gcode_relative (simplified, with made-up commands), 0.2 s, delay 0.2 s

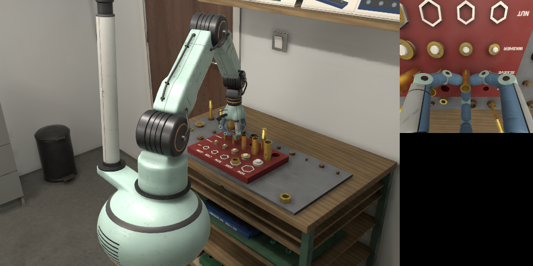R 491 219 892, 0 -1 -100, 50 87 -1, 14, tips 0 -17 132, 13 7 132, -13 7 132. Base. Camera -627 -891 1681, 58 69 -44, 76 -65 -3

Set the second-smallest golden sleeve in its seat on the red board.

G91 G1 X0.0 Y0.0 Z0.0 A0.0 B0.0 C0.0 S23.8
M100 (thumb) 0.0 0.2 1.0
M100 (index) 1.3 1.8 1.0
M100 (middle) -0.7 1.4 0.8
